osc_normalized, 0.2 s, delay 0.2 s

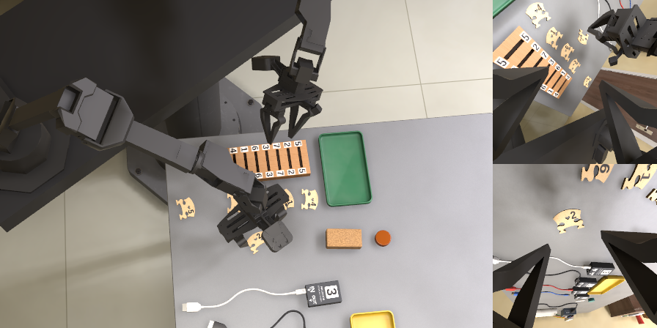R 534 -191 64, 27 1 -96, 5 100 2, 66. L 416 -45 156, 31 -60 -74, -7 -79 61, 66. Camera 847 -496 1688, -26 22 -94, 63 78 1

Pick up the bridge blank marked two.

[0.020, -0.015, -0.092, -0.022, 0.000, 0.010, -1.00, 0.000, 0.000, 0.000, 0.001, -0.003, -0.003, -1.00]
